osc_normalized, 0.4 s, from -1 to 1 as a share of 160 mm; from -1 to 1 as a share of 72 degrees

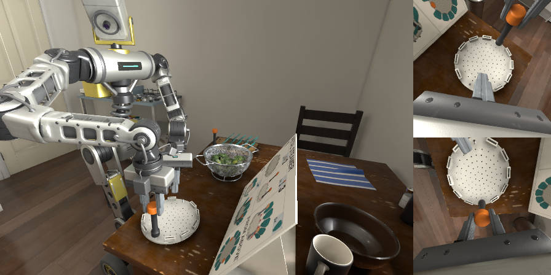R 478 -292 124, -1 0 -100, 97 24 -1, 30. L 443 -160 85, 29 -49 -82, -86 -51 0, 0. Base. Camera 796 -573 484, -46 81 -37, 87 49 1

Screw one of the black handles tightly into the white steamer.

[-0.003, -0.001, -0.025, 0.000, 0.000, 0.000, 0.62, -0.031, -0.015, -0.140, -0.001, -0.004, -0.001, 1.00, 0.000, 0.000, 0.000]
